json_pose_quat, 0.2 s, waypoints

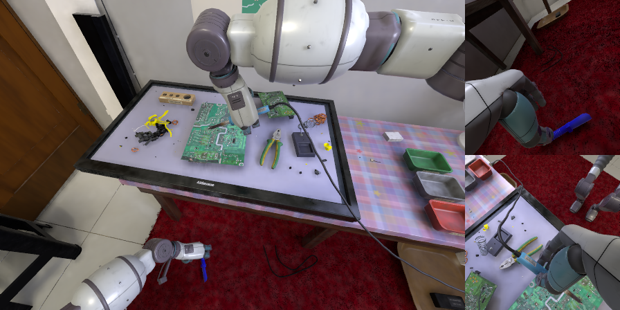R 719 -52 801, 66 -20 -72, -75 -24 -62, 13, tips 20 42 153, 31 75 154, 6 75 155. L 434 167 170, 1 0 -100, -27 96 -1, 50, tips 21 -23 153, 30 -93 155, 6 -93 155. Base. Head 0 52. Camera 269 0 1168, 62 0 -78, 0 -100 0
{"right": {"position": [0.719, -0.052, 0.801], "rotation": [0.149, -0.710, 0.598, -0.340], "gripper": 0.013, "thumb": [0.020, 0.042, 0.153], "index": [0.031, 0.075, 0.154], "middle": [0.006, 0.075, 0.155]}, "left": {"position": [0.434, 0.167, 0.170], "rotation": [0.003, -0.138, 0.990, -0.002], "gripper": 0.050, "thumb": [0.021, -0.023, 0.153], "index": [0.030, -0.093, 0.155], "middle": [0.006, -0.093, 0.155]}, "base": [0.000, 0.000, 0.000], "head": [-0.001, 0.902]}

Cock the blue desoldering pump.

{"right": {"position": [0.719, -0.052, 0.800], "rotation": [0.149, -0.711, 0.597, -0.340], "gripper": 0.000, "thumb": [0.022, 0.071, 0.141], "index": [0.030, 0.056, 0.147], "middle": [0.006, 0.065, 0.150]}, "left": {"position": [0.433, 0.162, 0.164], "rotation": [0.001, -0.138, 0.990, 0.000], "gripper": 0.048, "thumb": [0.021, -0.025, 0.153], "index": [0.030, -0.093, 0.154], "middle": [0.006, -0.092, 0.155]}}
